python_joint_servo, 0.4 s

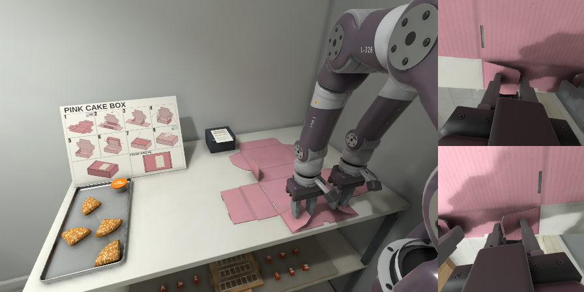R joints -16 47 43 75 17 18 -5, 411 -70 895, -7 8 -99, 7 -99 -8, 36. L joints -17 52 33 82 21 15 -6, 410 60 894, -6 -8 -99, -5 -100 8, 37. Torso joints 875. Base. Camera 33 424 1418, 82 -22 -53, -26 -96 -1
right.servo_j([-0.274, 0.824, 0.749, 1.313, 0.304, 0.312, -0.091])
right.gripper.move(0.036)
left.servo_j([-0.299, 0.908, 0.581, 1.436, 0.362, 0.269, -0.110])
left.gripper.move(0.037)
torso.move(0.875)
base.move(0.000, 0.000, 0.000)

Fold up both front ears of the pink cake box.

right.servo_j([-0.183, 0.671, 0.695, 1.418, 0.184, 0.424, -0.059])
right.gripper.move(0.058)
left.servo_j([-0.206, 0.760, 0.524, 1.547, 0.213, 0.374, -0.050])
left.gripper.move(0.059)
